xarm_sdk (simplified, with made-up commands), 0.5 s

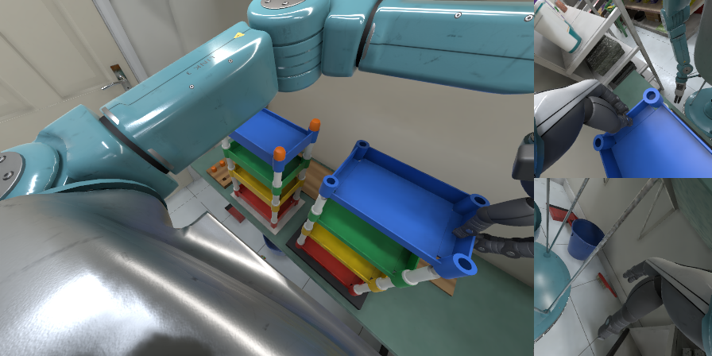R 129 -223 600, 4 -4 -100, 92 38 2, 96, tips 15 -12 123, 21 106 124, 4 106 125. L 354 -136 1194, 3 22 -97, 11 97 23, 0, tips 16 -41 124, 21 -52 125, 4 -53 125. Base. Head 38 53. Camera 95 46 1460, 47 37 -80, 62 -79 0
right.set_servo_cartesian([129.3, -223.1, 600.0, 178.7, 3.0, 112.4])
right.set_gripper_position(850)
right.move_thumb(15.0, -12.0, 123.1)
right.move_index(21.2, 105.7, 124.2)
right.move_middle(4.0, 106.3, 125.3)
left.set_servo_cartesian([353.7, -135.8, 1194.3, 166.9, 0.1, 173.8])
left.set_gripper_position(0)
left.move_thumb(15.6, -41.1, 124.0)
left.move_index(21.1, -52.5, 125.0)
left.move_middle(4.5, -52.6, 124.7)
base.move(0.0, 0.0, 0.0)
head.move(38.2, 53.2)

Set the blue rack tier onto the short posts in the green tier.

right.set_servo_cartesian([129.0, -223.3, 600.1, 178.7, 3.0, 112.4])
right.move_index(21.2, 105.6, 124.3)
left.set_servo_cartesian([353.5, -135.8, 1178.9, 166.7, 0.1, 173.8])
left.set_gripper_position(5)
left.move_thumb(23.4, -89.2, 89.1)
left.move_index(18.2, -21.3, 105.9)
left.move_middle(5.2, -35.4, 114.7)
base.move(0.1, -0.2, 0.0)
